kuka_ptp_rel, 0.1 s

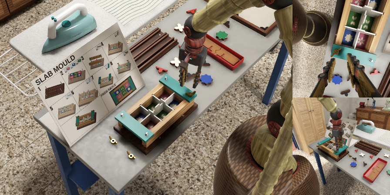R joints 9 -2 37 111 1 34 63, 448 -64 979, 0 1 -100, 95 30 0, 34. Torso joints 262. Base. Camera -156 816 2207, 43 -45 -78, -73 -69 0

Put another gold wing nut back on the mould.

PTP_REL {A1 0.36, A2 0.55, A3 -0.08, A4 -0.69, A5 0.17, A6 -0.01, A7 -10.70}
